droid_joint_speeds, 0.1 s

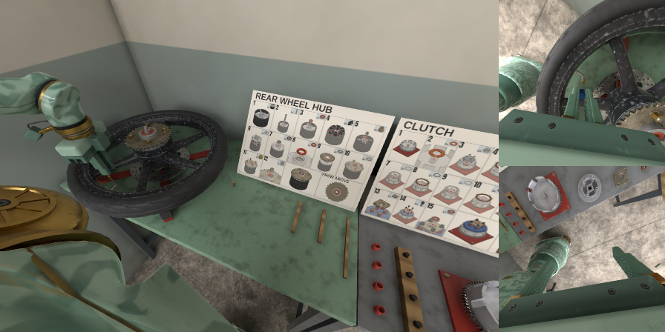R joints 30 137 -22 114 161 -93 29, 313 -477 341, 1 1 -100, 1 -100 -1, 110. L joints 62 123 -75 114 -101 79 94, 224 588 151, 0 0 -100, 81 58 0, 11. Torso joints 292. Base. Head 35 45. Camera 151 47 530, 58 41 -71, 57 -82 0

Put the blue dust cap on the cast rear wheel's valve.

[0.01, 0.00, 0.00, 0.01, 0.00, 0.00, 0.00, 0.00, 0.01, 0.02, -0.03, 0.00, 0.01, -0.02, -0.02, 0.94, 0.000, 0.000, 0.000, 0.00, 0.00, 0.00]
